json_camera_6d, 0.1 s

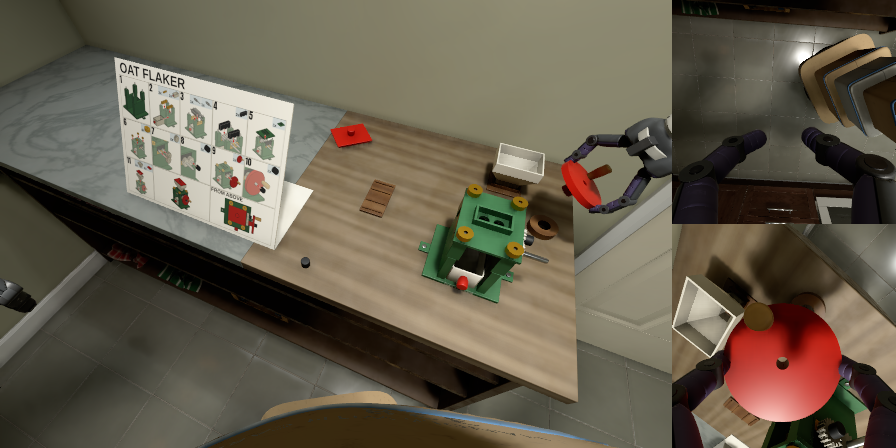R 466 -76 576, -20 37 91, 18 92 -33, 85, tips 0 -52 146, 0 49 147. L -363 78 335, 0 59 81, 95 24 -18, 30, tips 0 24 146, 0 -23 146. Base. Camera 571, 0 -60 -80
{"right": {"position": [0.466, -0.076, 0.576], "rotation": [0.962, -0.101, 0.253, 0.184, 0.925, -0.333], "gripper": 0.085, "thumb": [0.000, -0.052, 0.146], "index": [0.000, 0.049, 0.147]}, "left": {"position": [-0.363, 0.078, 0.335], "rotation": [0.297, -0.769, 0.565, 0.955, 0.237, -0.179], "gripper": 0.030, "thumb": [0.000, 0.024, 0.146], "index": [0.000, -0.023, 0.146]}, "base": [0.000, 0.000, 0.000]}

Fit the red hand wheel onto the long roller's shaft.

{"right": {"position": [0.464, -0.080, 0.554], "rotation": [0.942, 0.121, 0.314, 0.000, 0.933, -0.361], "gripper": 0.070, "thumb": [0.000, -0.015, 0.140], "index": [0.000, -0.004, 0.132]}, "left": {"position": [-0.363, 0.078, 0.335], "rotation": [0.297, -0.770, 0.565, 0.955, 0.237, -0.179], "gripper": 0.030, "thumb": [0.000, 0.024, 0.146], "index": [0.000, -0.023, 0.146]}, "base": [0.000, 0.000, 0.000]}
